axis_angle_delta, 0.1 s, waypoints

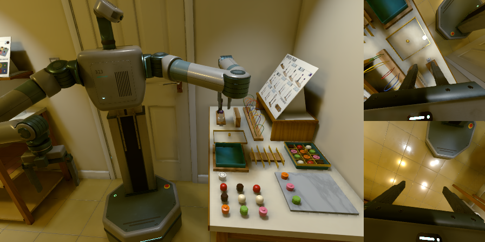R 465 -237 78, 0 0 -100, 0 100 0, 128. L 81 592 150, -1 1 -100, -65 -76 0, 45. Base. Camera 1152 160 635, -88 14 -45, 18 98 -6

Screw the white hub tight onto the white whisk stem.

right position: 0.0 0.0 0.0; rotation: 0.81 -0.58 -0.09 0.1
left position: 6.3 -2.0 -0.6; rotation: -0.02 -0.09 1.00 4.5
base: 0.0 -0.1 0.0
